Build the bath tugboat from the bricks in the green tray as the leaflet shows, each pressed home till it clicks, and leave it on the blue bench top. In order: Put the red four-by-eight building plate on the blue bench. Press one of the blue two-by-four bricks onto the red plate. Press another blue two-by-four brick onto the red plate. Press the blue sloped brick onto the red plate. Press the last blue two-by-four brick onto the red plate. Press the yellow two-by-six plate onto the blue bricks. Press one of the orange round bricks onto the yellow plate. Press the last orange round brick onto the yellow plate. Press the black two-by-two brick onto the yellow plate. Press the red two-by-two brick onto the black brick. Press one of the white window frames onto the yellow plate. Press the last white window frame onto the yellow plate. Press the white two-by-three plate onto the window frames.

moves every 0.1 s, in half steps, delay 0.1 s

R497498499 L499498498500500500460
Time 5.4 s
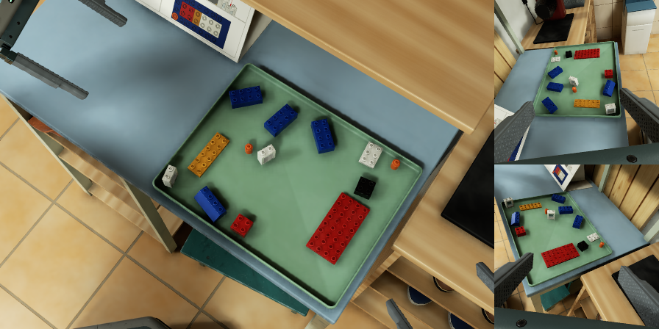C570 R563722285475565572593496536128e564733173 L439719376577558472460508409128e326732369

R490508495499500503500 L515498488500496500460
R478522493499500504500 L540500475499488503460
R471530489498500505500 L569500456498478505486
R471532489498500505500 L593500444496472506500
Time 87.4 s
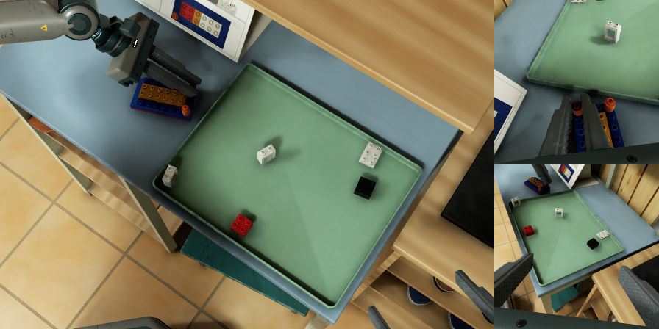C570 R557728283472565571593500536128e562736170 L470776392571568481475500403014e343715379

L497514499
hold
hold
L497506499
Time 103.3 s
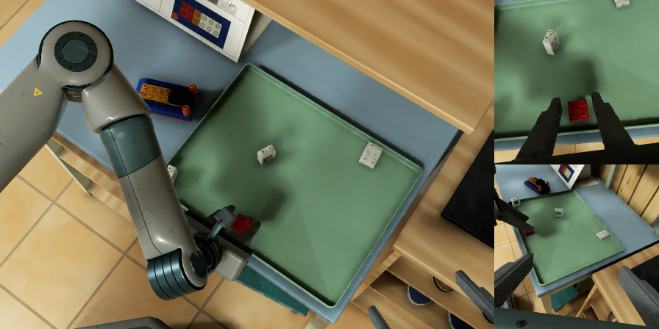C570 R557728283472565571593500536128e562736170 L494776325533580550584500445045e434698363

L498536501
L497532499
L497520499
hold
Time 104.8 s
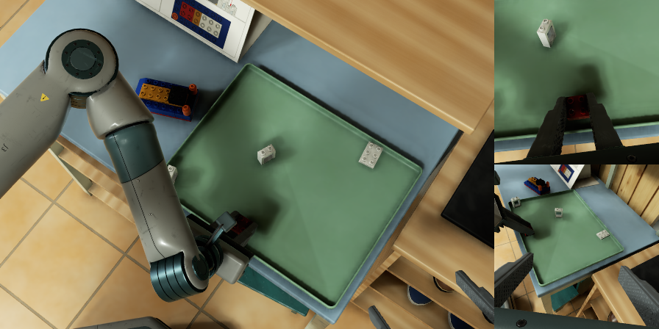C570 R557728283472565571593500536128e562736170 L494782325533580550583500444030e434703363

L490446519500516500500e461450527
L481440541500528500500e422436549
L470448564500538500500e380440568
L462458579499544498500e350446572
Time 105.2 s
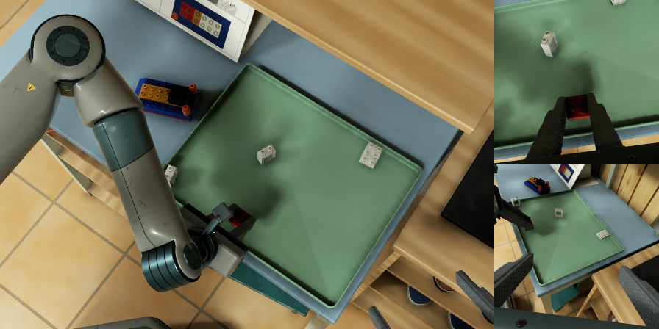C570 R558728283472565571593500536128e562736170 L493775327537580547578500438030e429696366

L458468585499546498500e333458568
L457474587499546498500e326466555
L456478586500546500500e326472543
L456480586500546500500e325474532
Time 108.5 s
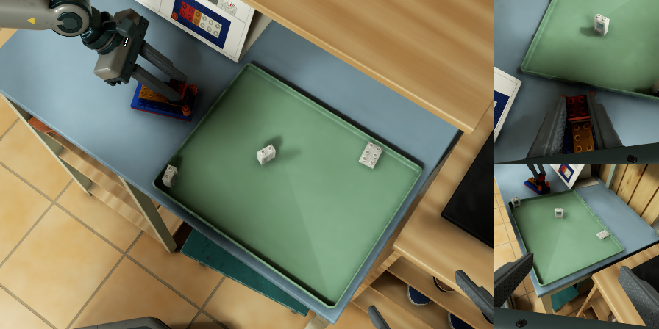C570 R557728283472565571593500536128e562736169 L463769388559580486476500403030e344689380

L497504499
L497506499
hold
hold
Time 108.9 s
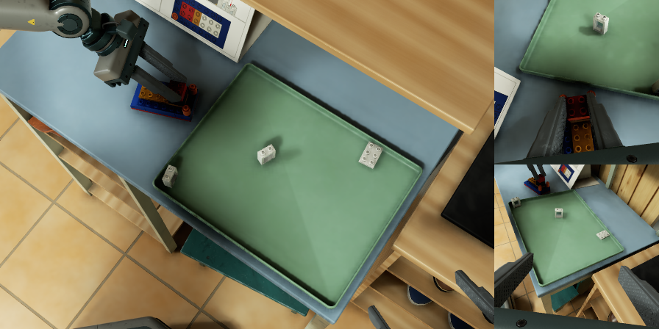C570 R557728283472565571593500536128e562736169 L463770388559579486476500403030e344690380

L497508499
L497512499
L498516501
L498520501
L497518499499500503500
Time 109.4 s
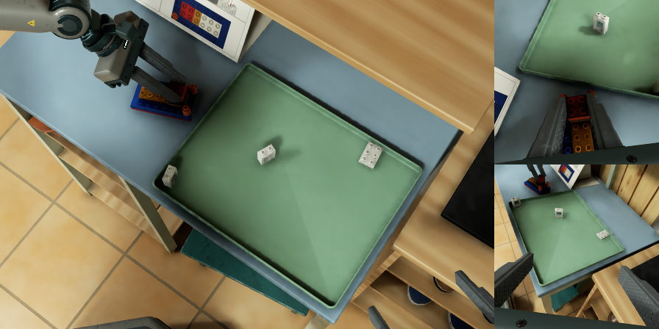C570 R557728283472565571593500536128e562736169 L463770388559579486476500403030e344691380

L497520499
L497522499501500504500
L497520499
L497516499501500502500
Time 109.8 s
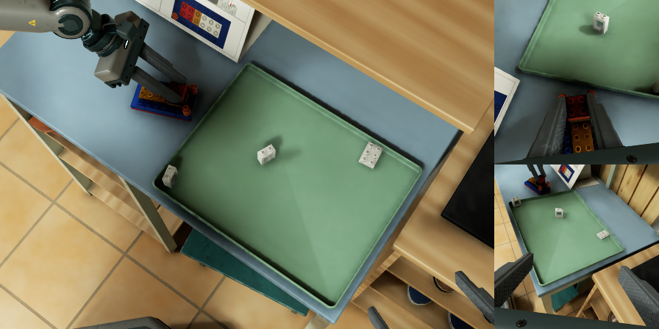C570 R557728283472565571593500536128e562736170 L463770388559579485476500403030e344691380

L497510499
L497506499500500500500
L497502499
hold
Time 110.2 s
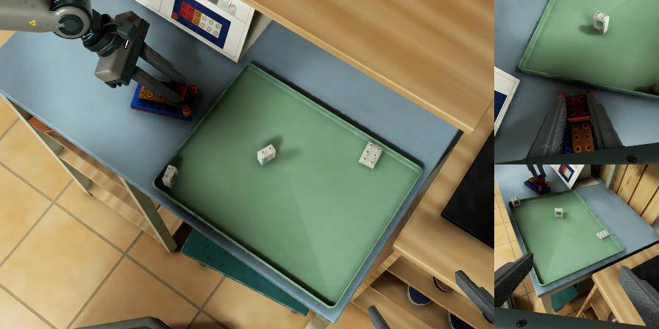C570 R557728283472565571593500536128e562736170 L463770388559580485476500403030e344691380

hold
L497498499
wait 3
L497498499500500500515
hold
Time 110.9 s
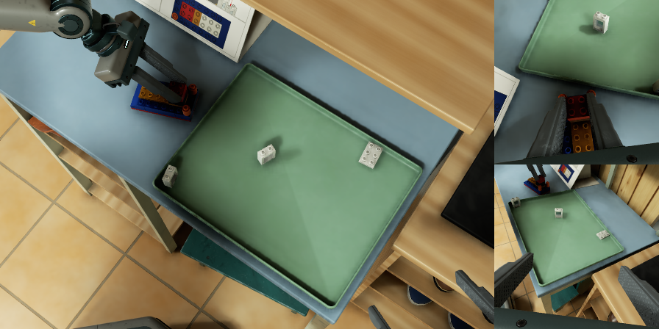C570 R557728283472565571593500536128e562736169 L463770388559580485476500403030e344691380

hold
hold
L499496498
L499474498
L500444494500502500500
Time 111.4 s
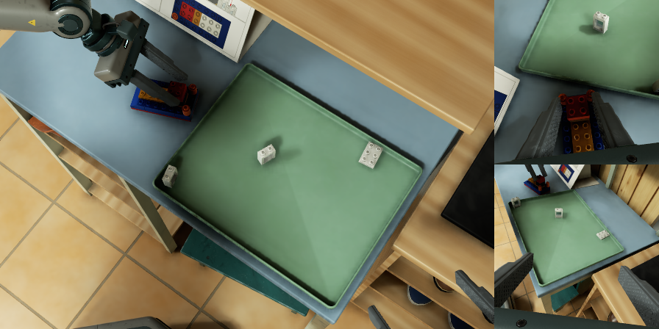C570 R557728283472565571593500536128e562736169 L463770388559580485476500403045e344691380

L497432461499504498500
L492440418499508496500
L489466381498510494500e475476490
L487488362498512494500
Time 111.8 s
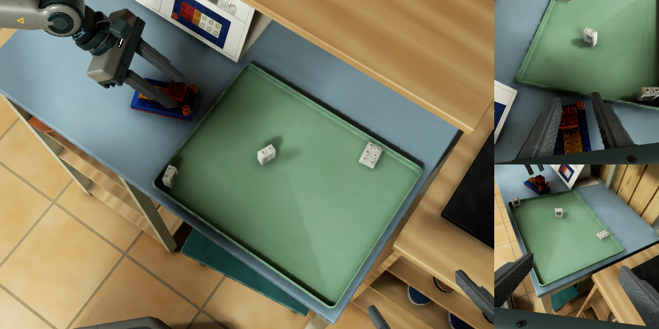C570 R557728283472565571593500536128e562736169 L462760380559579484473500404045e341687379

L488506358498512494500
L489518362498512494500
L489530381498512494500
L491542402497510497500e520512508
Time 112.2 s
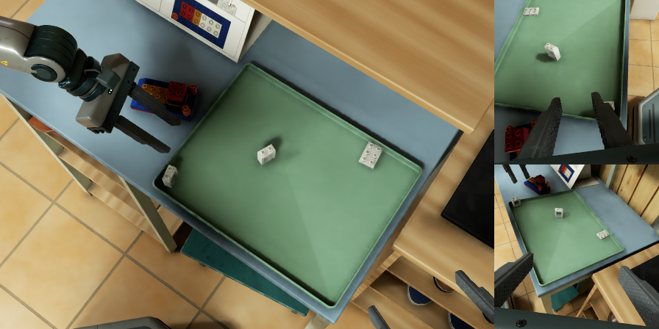C570 R557728283472565571593500536128e562736169 L461761357561577480467501405045e339684377

L494548434497508497500e518516509
L495548462
L496534482
hold
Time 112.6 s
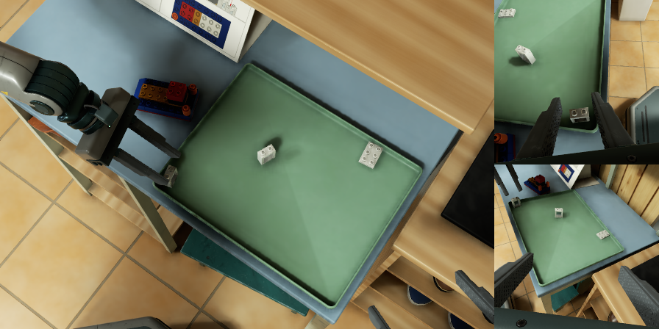C570 R557728283472565571593500536128e562736170 L460769346561576476464500407045e341686378

hold
hold
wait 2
L498520501500502500500
L499538503
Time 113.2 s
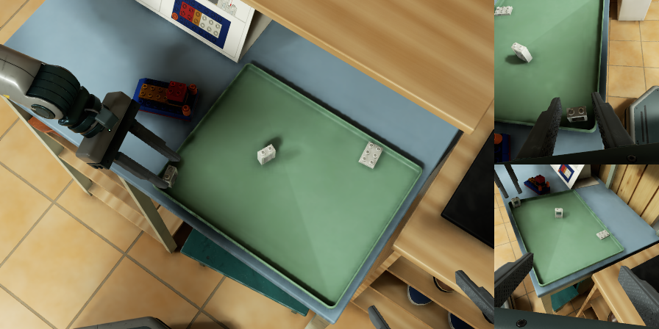C570 R557728283472565571593500536128e562736170 L460771346561576476463500407045e342688379

L499548503500504500500
L499544503
L499528503
hold
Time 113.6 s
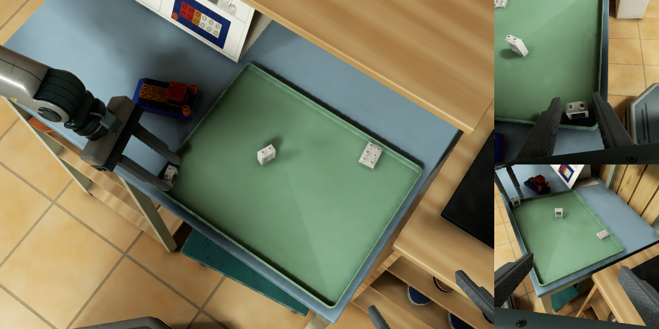C570 R557728283472565571593500536128e562736170 L460778347560576475462499408045e343692380

hold
L497500499
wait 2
L497498499500500500460
L497498499500500500460
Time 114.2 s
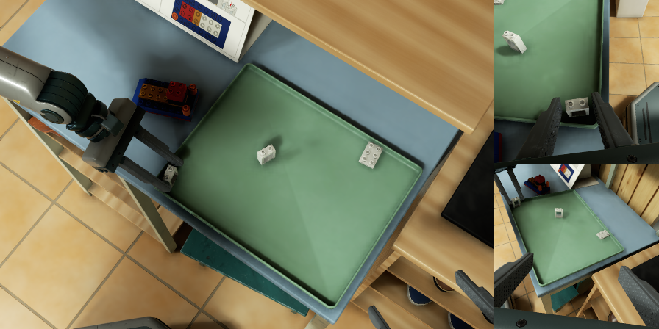C570 R557728283472565571593500536128e562736170 L460779347560576474461500408045e344693380

L497498499500500500460
hold
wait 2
L497486499
L498462501e497476497
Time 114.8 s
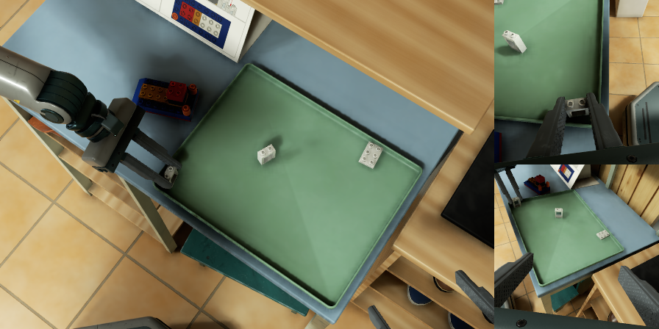C570 R557728283472565571593500536128e562736170 L460779347560576474461499408031e344693380

L496436518502496499500
L491418548500494500500
L486422579500490500500
L481434607499490498500
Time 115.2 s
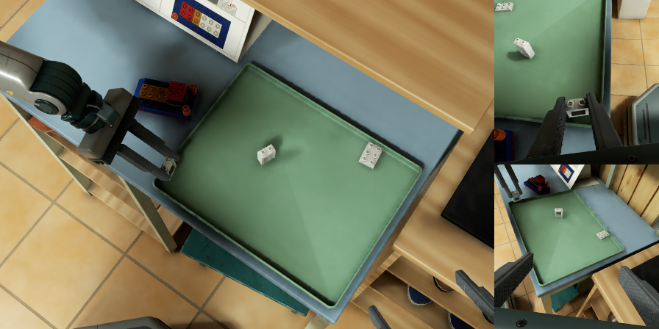C570 R557728283472565571593500536128e562736169 L460771350561576476463500407031e340688378

L478452623499490498500
L477464631500490500500
L478478629500490500500
L480494624500488500500e496510499
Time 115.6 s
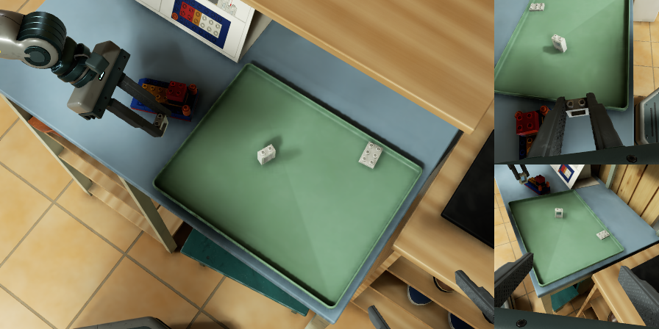C570 R557728283472565571593500536128e562736169 L456762369562575479468499405031e332689376

L484516603500490500500
L486540575502490499500
L492550543
L494548519
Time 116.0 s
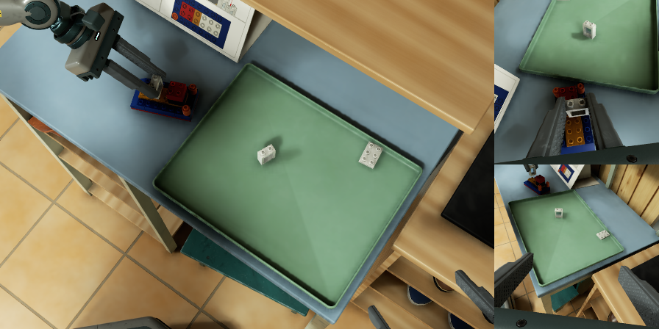C570 R557728283472565571593500536128e562736169 L454763388563575482474499404031e332691376

L498534505
L498518501501498502500
hold
hold
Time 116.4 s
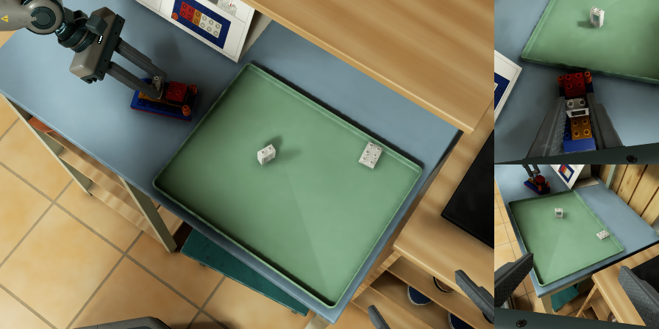C570 R557728283472565571593500536128e562736169 L453770390564575484476500403031e332694376

L497500499
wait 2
L497500499
L497502499
L497502499
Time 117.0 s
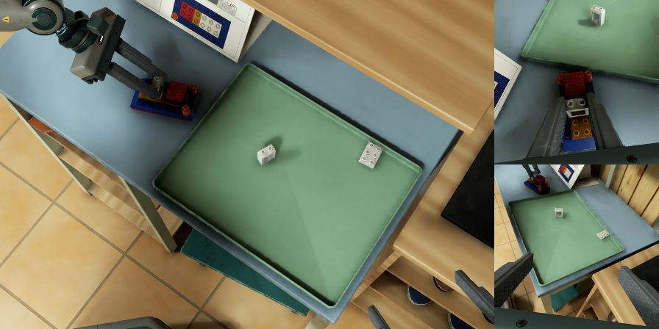C570 R557728283472565571593500536128e562736169 L453771391563576484476499403031e333694376

L497504499
L497504499
L497506499
hold
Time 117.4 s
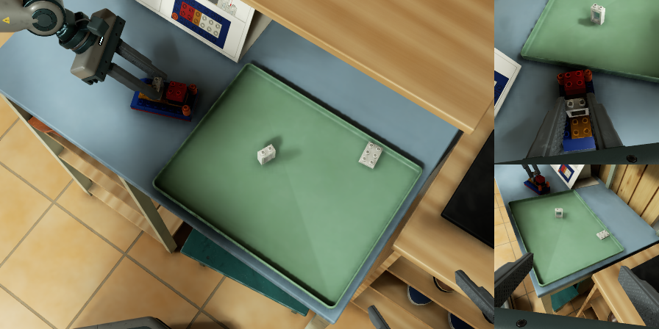C570 R557728283472565571593500536128e562736169 L453771391563576484476499403031e333695376

hold
hold
L499506498
L499512498
L499516498
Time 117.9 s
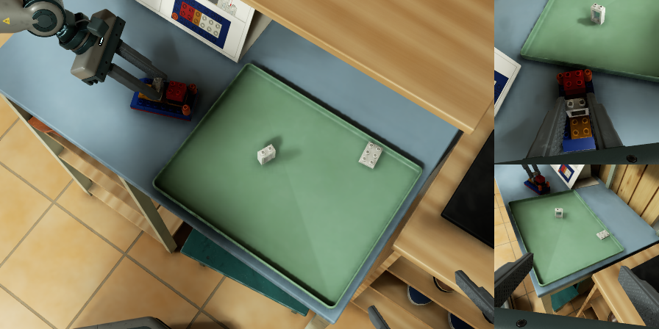C570 R557728283472565571593500536128e562736169 L453772391563576484476500403031e333695376

L499518498
hold
hold
L497508499
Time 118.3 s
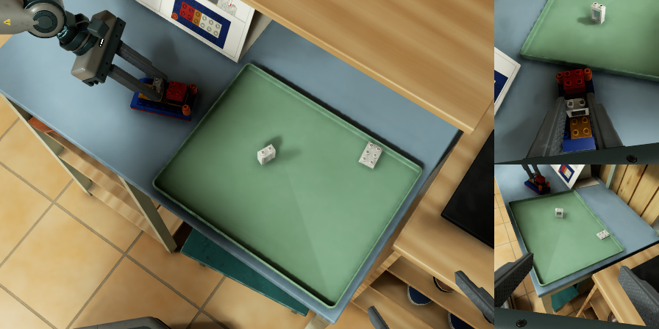C570 R557728283472565571593500536128e562736170 L453773391564576484476500403031e333696377

L497504499
L497502499500500500500
hold
hold
L497498499
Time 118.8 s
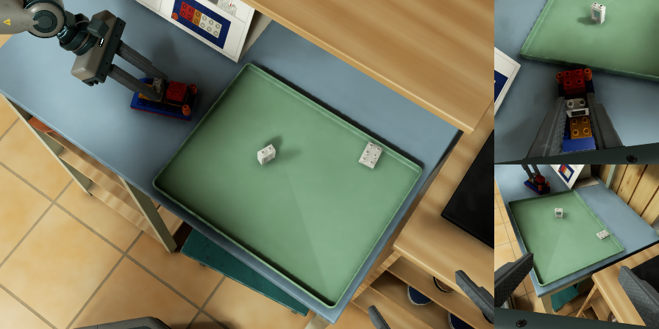C570 R557728283472565571593500536128e562736170 L453773391564575484476500403031e333696377

hold
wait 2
L499498498500500500515
hold
hold
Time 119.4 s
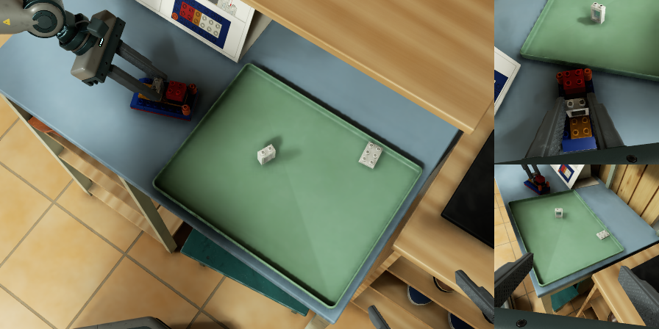C570 R557728283472565571593500536128e562736169 L453773391564575484476500403045e332696376

hold
L497496499
L497474499
L499444496500502500500
L523426481499512498500
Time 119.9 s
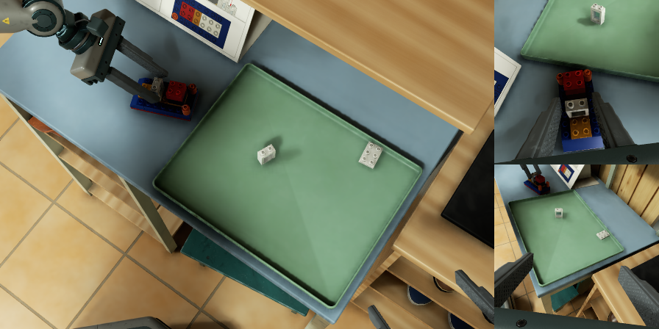C570 R557728283472565571593500536128e562736169 L453771391564576484476500403046e332695376

L554424462499526496500
L588446443499538496500
L609472431498544494500e618502533
L617492424498546494500
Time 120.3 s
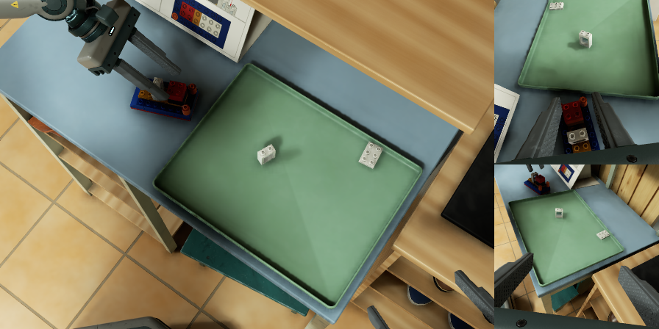C570 R557728283472565571593500536128e562736169 L463760384562574474462500408046e338692378

L619500422497546492500
L616504421495546493500
L616506421495546493500
L615510423496544495500e659534501
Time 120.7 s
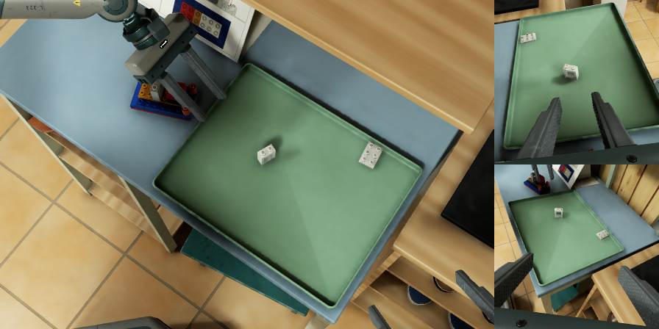C570 R557728283472565571593500536128e562736169 L483760372554572456438499422046e361695383

L610514427496544495500e656534491
L594526437496540495500
L573538449496534495500
L547546466499524496500
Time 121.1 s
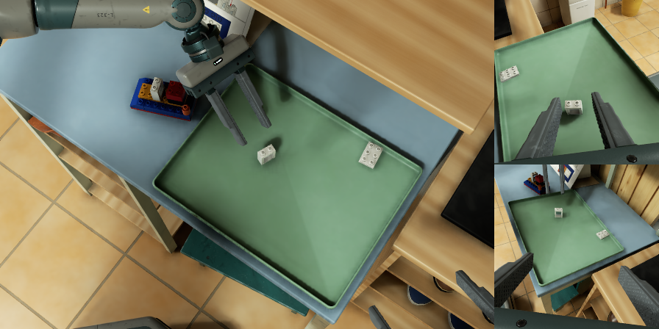C570 R558728283472565571593500536128e562736169 L501763360543569442420499440046e387701382

L523544481499518496500
L507532491
hold
hold
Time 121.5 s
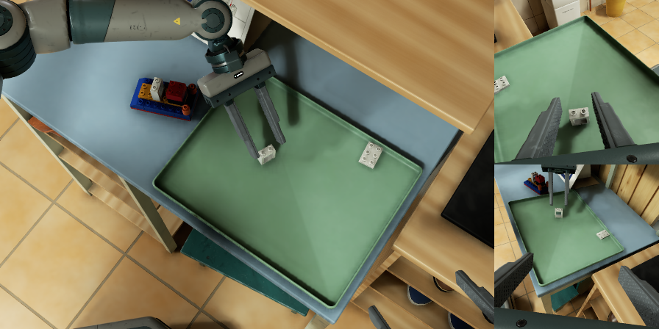C570 R557728283472565571593500536128e562736169 L506770357538568437414500449046e398708380

L497500499
hold
hold
L496518501
L496538501
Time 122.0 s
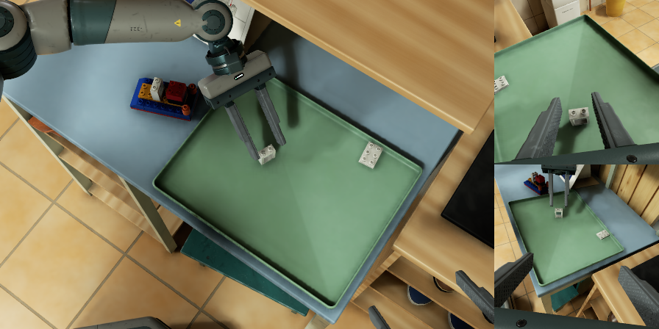C570 R557728283472565571593500536128e562736169 L506771356538568437414500449046e399709380

L498548501
L497542499
L497526499
L496512499
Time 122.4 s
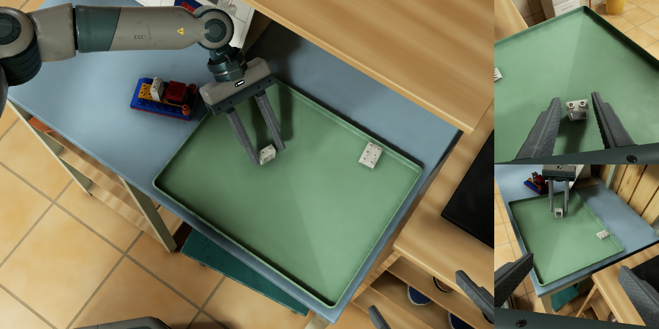C570 R557728283472565571593500536128e562736169 L506778357538568437414500449046e399713379

hold
hold
hold
L498498501500500500460
L497498499500500500460
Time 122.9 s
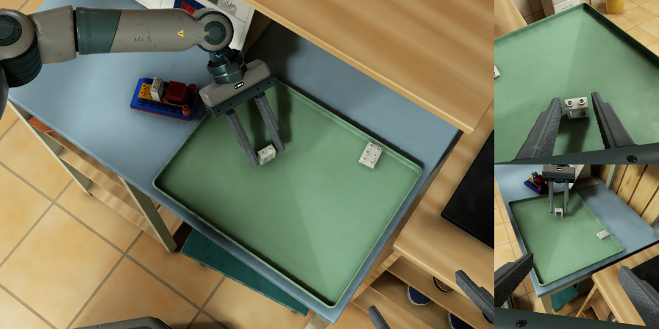C570 R557728283472565571593500536128e562736169 L506779357538568437414500449046e399714379

L497498499500500500466
L497498499
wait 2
L497494499
L497472499500496500500
